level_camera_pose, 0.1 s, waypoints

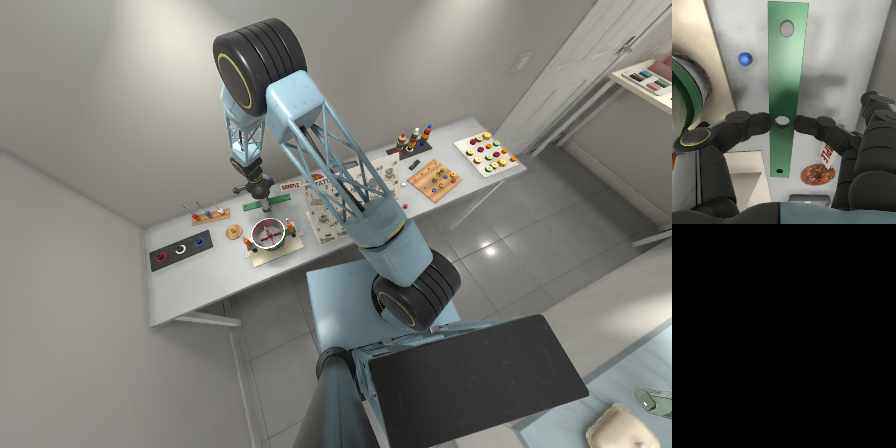R -320 884 564, -1 100 2, -30 -2 95, 24, tips 0 -27 157, 30 102 173, 0 21 159, -30 103 173. Base. Camera 982, 0 89 45, 100 0 0
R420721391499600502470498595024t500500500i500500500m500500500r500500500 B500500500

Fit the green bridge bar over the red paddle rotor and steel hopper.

R424703373500600500465500594011t500512494i500495502m500481490r500493503
